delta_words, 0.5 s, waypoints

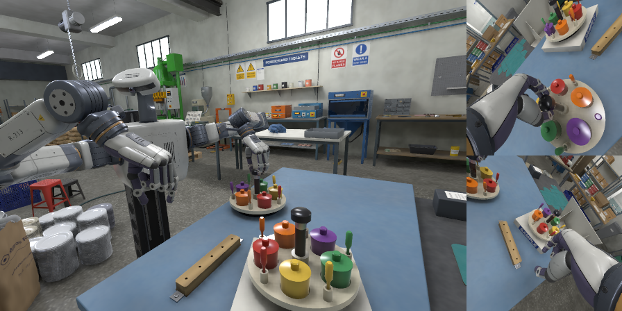R -163 179 421, 0 100 0, 100 0 5, 21, tips 15 21 124, 15 73 126, 7 43 74, -10 40 66, -21 39 60. L 76 264 838, 1 100 1, -60 -1 80, 33, tips 15 -23 124, 24 -70 125, 6 -71 125, -9 -40 62, -21 -40 56. Base. Camera 416, -1 23 97, 100 5 0

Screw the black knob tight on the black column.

R left 1 near 1 open 1t500500500i500500500m500500500r500500500l500500500 L right 0 tipaway 1 cw 56 close 15t501481495i499509498m500511497r499499496l500499497 B500500500
